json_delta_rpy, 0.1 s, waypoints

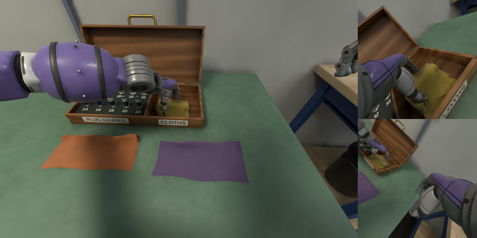R 449 -326 250, 0 1 -100, 95 31 1, 46, tips 15 16 124, 21 78 125, 4 78 125, -12 77 122. L 613 57 36, 11 -5 -99, -92 38 -12, 68, tips 15 -5 125, 21 -88 125, 4 -88 125, -12 -89 122. Base. Head 3 46. Camera 187 4 392, 70 3 -72, 5 -100 0

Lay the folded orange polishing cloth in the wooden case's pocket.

{"right": {"position": {"x": -0.1, "y": 0.1, "z": 0.5}, "rotation": {"roll": 0.0, "pitch": -0.1, "yaw": -0.2}, "grip": 0.49, "thumb": {"thumb_x": -0.4, "thumb_y": -0.8, "thumb_z": -0.3}, "index": {"index_x": 0.2, "index_y": 0.3, "index_z": 0.2}, "middle": {"middle_x": -0.4, "middle_y": -0.2, "middle_z": 1.2}, "ring": {"ring_x": -0.6, "ring_y": 0.5, "ring_z": 0.8}}, "left": {"position": {"x": -4.2, "y": 4.2, "z": 0.5}, "rotation": {"roll": 0.0, "pitch": 0.0, "yaw": -2.5}, "thumb": {"thumb_x": 0.0, "thumb_y": 0.7, "thumb_z": -0.5}, "index": {"index_x": 0.2, "index_y": -0.4, "index_z": 0.1}, "middle": {"middle_x": 0.0, "middle_y": -0.1, "middle_z": 0.0}, "ring": {"ring_x": 0.1, "ring_y": -0.3, "ring_z": -0.2}}, "base": {"forward": 0.0, "left": 0.8, "turn_left": 0.0}, "head": {"pan": 1.0, "tilt": 0.5}}
